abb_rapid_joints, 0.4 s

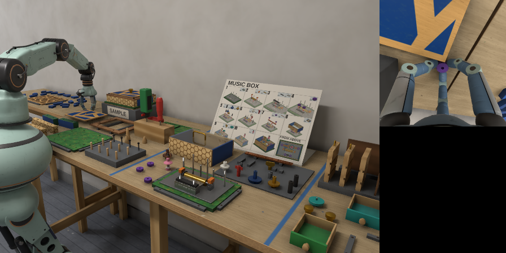R joints -33 71 43 -3 64 -45, 580 376 16, 0 -1 -100, 19 98 0, 22, tips 0 -20 147, 16 9 148, -16 10 147. Torso joints 322. Base. Camera -428 -1160 466, 76 58 -30, 61 -79 1
MoveAbsJ [-32.7,70.6,42.6,-2.6,63.6,-45.0], vmax, fine, tool0;
g_MoveTo 21.9;
Set_thumb [0.0,-19.6,146.8];
Set_index [16.1,9.4,147.6];
Set_middle [-15.9,9.5,147.5];
Set_torso [321.9];
Set_base [0.0,0.0,0.0];

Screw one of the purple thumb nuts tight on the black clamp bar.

g_MoveTo 4.6;
Set_thumb [0.0,-7.6,140.9];
Set_index [-0.2,0.2,137.7];
Set_middle [0.2,-0.6,137.6];
Set_base [0.0,-0.2,0.0];
